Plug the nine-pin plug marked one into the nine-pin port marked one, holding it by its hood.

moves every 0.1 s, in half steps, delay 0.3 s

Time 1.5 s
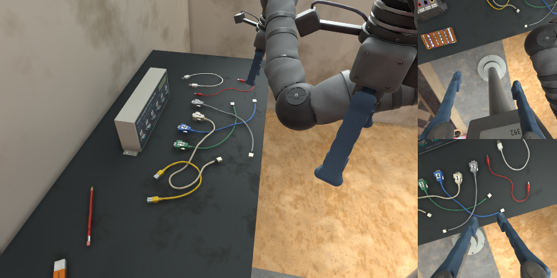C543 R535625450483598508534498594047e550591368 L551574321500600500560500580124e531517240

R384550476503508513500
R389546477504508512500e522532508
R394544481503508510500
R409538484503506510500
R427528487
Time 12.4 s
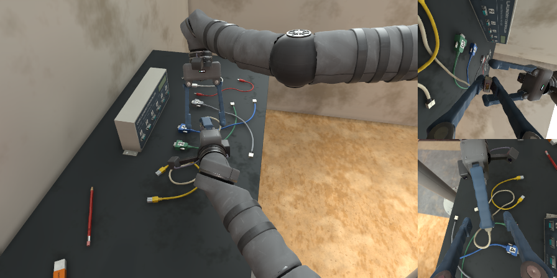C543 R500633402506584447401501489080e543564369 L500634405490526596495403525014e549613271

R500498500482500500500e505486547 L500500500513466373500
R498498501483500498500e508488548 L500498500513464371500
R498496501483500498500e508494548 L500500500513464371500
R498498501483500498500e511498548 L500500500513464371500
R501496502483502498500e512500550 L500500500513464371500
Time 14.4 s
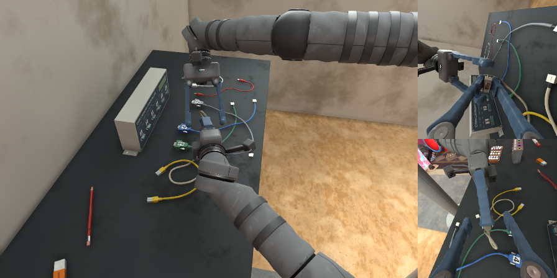C543 R500632402508568427401500490080e546562390 L500634405490526596503596474014e561620279

R502502493500500500460
R500502497500500500460
R500500500500500500460
R500500500500500500460
hold
hold
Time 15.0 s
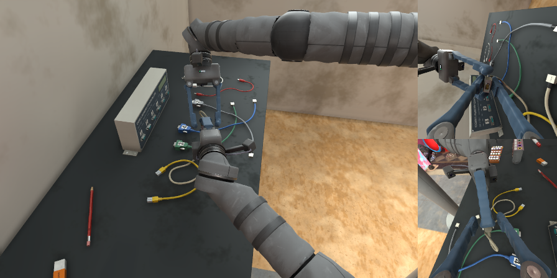C543 R501633401508568427401500490040e546562388 L500634405490526596503596474014e561620279

R500500500
hold
hold
L500500500502500499532
hold
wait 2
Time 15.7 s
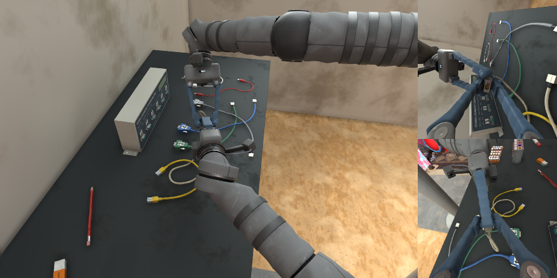C543 R501633402508568427401500490029e546562388 L500634405490526596503596474014e561620279

L500500500
hold
L501498492
L504494476
L506488457
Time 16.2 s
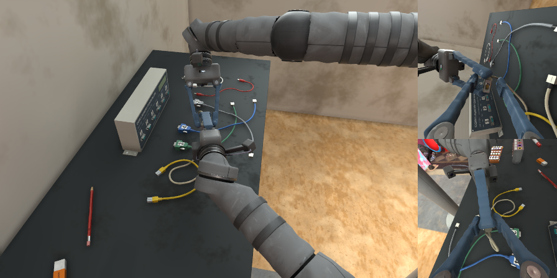C543 R501633401508568427401500490029e546562388 L500634405490526596503597474047e561620279

L508482440
R497500500502506499500 L513472427
R490502500503516497500 L521464418
R483506498505526496500 L529452412
R477508498505536496500 L535446407
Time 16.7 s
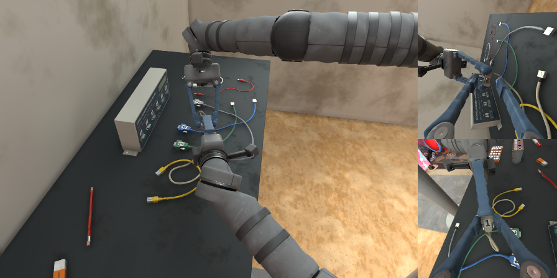C543 R501633402508568427401500490029e546562388 L501632397490526596503597474047e562623273

R476510499505542496500 L538440404e511522416
R473510499505546496500 L540438403
R473512499505546493500 L539436406
R472510500505546493500 L539438406
R473510502506546495500 L534446418
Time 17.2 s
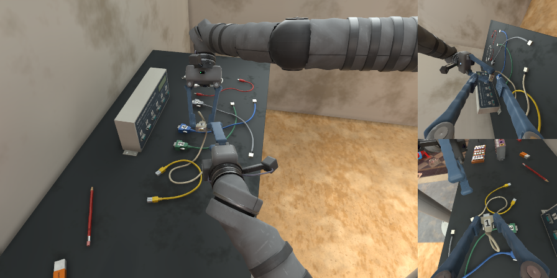C543 R497634401493570429401503513029e545563382 L507621378489526596503597474047e563630255

R473510502506546495500 L528458436
R472510500505546496500 L518472459
R473510499505546496500
R474510500505546496500
R474510500506546495500
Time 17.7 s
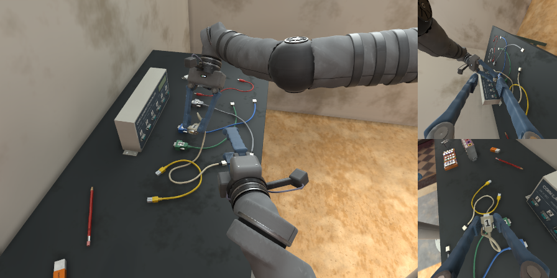C543 R491636401473574438411506546029e544568370 L515610361490526596503597474047e565632239

R474510503505546493500
R473512502505546493500
R476510502505544496500
R478510505505542496500e504490451
R481508505505538496500e491424466
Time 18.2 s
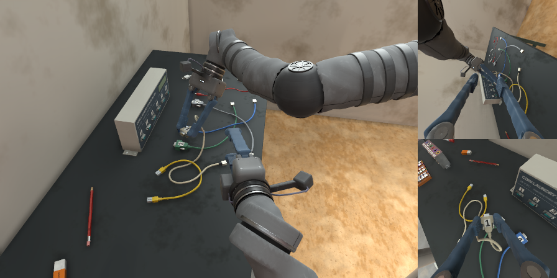C543 R485638402457577453432507573029e544573358 L515609359490526596503597474047e565632237

R478508502505540496500e487378477
R477508498506542495500e490364485
R476508496506544492500e499382486
R476508499506544492500e503402487
R477510501506544492500e507420489
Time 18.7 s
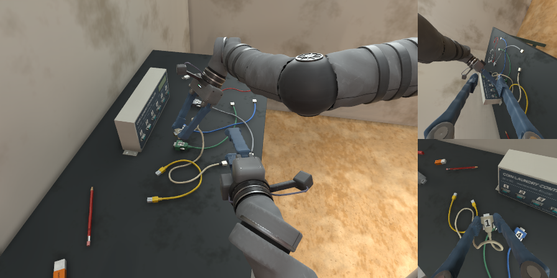C543 R480641403447579469457506590029e544565349 L515609359490526596503597475047e565632237

R477510501506546492500e508434491
R476510502506546492500e508444491
R477508503506546492500e508456491
R476510502506544495500e506470492
R473512504505538496500e503486495
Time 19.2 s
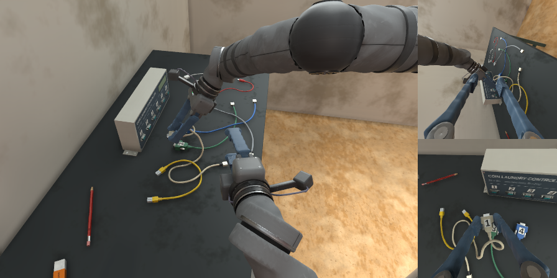C543 R475643402444582491489504599029e544544347 L515609359490526596503597475047e565632237

R465516505503528497500e498506504
R458522509503518497500e493522514
R461522509
R467518507
R481510505
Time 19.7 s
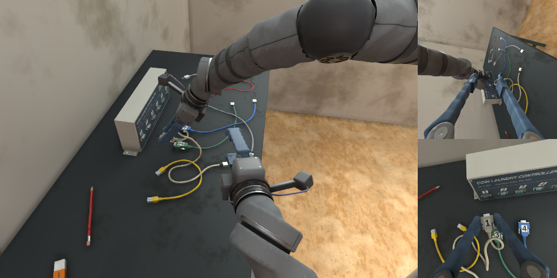C543 R469646403447584509517501599029e545539346 L515609359490526596503597475047e565632237

hold
R496500501
hold
hold
hold
